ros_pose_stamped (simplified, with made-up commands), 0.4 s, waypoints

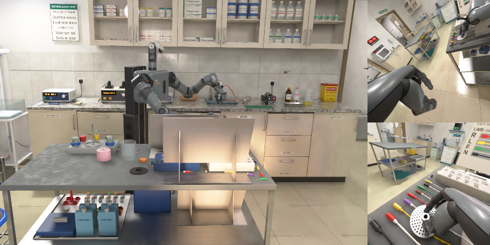R 777 -216 29, 28 35 -89, 67 -74 -8, 5, tips 15 31 123, 25 61 125, 6 44 66, -13 41 58. L 520 286 221, 1 0 -100, -95 30 0, 12, tips 17 -27 123, 25 -66 125, 6 -44 75, -13 -40 67. Base. Camera 1360 -2064 656, -43 87 -24, 89 45 2
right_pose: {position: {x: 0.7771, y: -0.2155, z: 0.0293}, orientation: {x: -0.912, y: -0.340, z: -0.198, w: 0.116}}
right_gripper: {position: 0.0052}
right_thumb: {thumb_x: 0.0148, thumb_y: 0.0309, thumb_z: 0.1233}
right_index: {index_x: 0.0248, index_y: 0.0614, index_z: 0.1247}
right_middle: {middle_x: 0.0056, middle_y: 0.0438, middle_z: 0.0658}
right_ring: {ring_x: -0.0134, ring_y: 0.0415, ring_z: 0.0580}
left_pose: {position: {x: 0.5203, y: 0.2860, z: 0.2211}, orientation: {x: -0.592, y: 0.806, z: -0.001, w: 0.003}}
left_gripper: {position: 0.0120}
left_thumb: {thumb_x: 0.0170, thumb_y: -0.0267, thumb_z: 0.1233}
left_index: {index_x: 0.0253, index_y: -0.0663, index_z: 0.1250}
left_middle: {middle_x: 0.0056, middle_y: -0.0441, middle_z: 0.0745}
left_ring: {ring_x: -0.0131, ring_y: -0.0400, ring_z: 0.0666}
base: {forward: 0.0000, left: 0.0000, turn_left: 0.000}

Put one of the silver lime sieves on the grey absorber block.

right_pose: {position: {x: 0.7318, y: -0.1638, z: 0.0872}, orientation: {x: -0.866, y: -0.455, z: -0.164, w: 0.123}}
right_gripper: {position: 0.0000}
right_thumb: {thumb_x: 0.0188, thumb_y: 0.0359, thumb_z: 0.1222}
right_index: {index_x: 0.0238, index_y: 0.0546, index_z: 0.1228}
right_middle: {middle_x: 0.0056, middle_y: 0.0448, middle_z: 0.0648}
right_ring: {ring_x: -0.0134, ring_y: 0.0428, ring_z: 0.0574}
left_pose: {position: {x: 0.5199, y: 0.2861, z: 0.2217}, orientation: {x: -0.592, y: 0.806, z: -0.001, w: 0.003}}
left_gripper: {position: 0.0122}
left_thumb: {thumb_x: 0.0171, thumb_y: -0.0265, thumb_z: 0.1233}
left_index: {index_x: 0.0255, index_y: -0.0663, index_z: 0.1250}
left_middle: {middle_x: 0.0056, middle_y: -0.0438, middle_z: 0.0741}
left_ring: {ring_x: -0.0133, ring_y: -0.0400, ring_z: 0.0660}
base: {forward: -0.0003, left: 0.0000, turn_left: 0.000}
